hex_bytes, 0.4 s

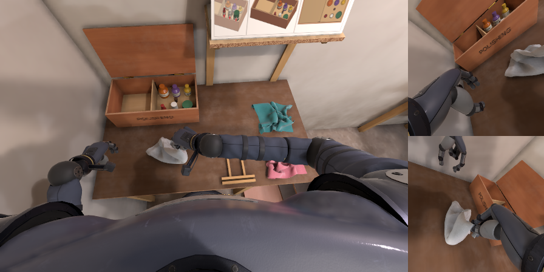R -91 645 241, -11 99 8, -81 -13 58, 0, tips 18 48 124, 26 54 127, 5 39 119, -10 42 56, -22 41 51. L -365 649 195, 0 100 0, 9 0 -100, 41, tips 15 -19 124, 24 -75 126, 6 -75 125, -10 -40 66, -21 -39 59. Base. Head -6 66. Camera 781, 0 91 41, 100 0 0

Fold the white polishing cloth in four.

7FD52296E8937ED906FFF8017FA80F800800800800800800800800800800800800800800800800800800931800800800800800800800800800800800800800800800800800800800800
